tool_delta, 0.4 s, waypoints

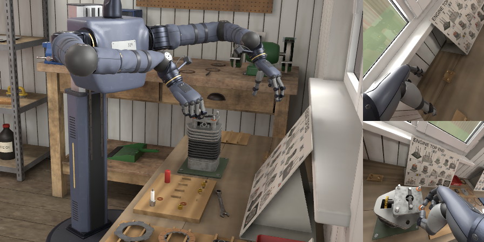R 61 438 1463, 16 97 16, 71 -1 -70, 4, tips 18 32 106, 18 59 108, 6 44 67, -10 42 60, -22 40 55. L 341 401 1698, -1 100 0, -73 -1 68, 94, tips 15 8 124, 24 -101 125, 6 -101 125, -10 -41 66, -21 -39 60. Base. Camera 608, 1 29 96, 100 -4 0

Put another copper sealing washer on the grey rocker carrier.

R500500500500500500504t500496500i499503500m500500500r500500500l500500500 L500500500500500500501t500500500i500500500m500501500l500500500 B500500500
